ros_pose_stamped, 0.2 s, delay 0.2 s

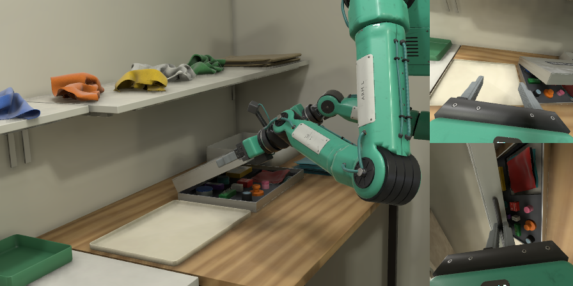R 493 -192 181, 82 3 -57, -57 -2 -82, 10. L 463 173 205, 88 -12 -46, -13 -99 0, 80. Base. Camera -279 1518 585, 50 -84 -21, -87 -50 -4
right_pose: {position: {x: 0.4933, y: -0.1922, z: 0.1810}, orientation: {x: -0.636, y: 0.617, z: -0.321, w: 0.332}}
right_gripper: {position: 0.0099}
left_pose: {position: {x: 0.4628, y: 0.1732, z: 0.2048}, orientation: {x: 0.853, y: -0.057, z: 0.517, w: 0.035}}
left_gripper: {position: 0.0799}
base: {forward: 0.0000, left: 0.0000, turn_left: 0.000}

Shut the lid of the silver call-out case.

right_pose: {position: {x: 0.4930, y: -0.1925, z: 0.1801}, orientation: {x: -0.636, y: 0.620, z: -0.317, w: 0.332}}
right_gripper: {position: 0.0079}
left_pose: {position: {x: 0.4626, y: 0.1720, z: 0.2051}, orientation: {x: 0.853, y: -0.057, z: 0.517, w: 0.035}}
base: {forward: 0.0000, left: 0.0002, turn_left: 0.000}
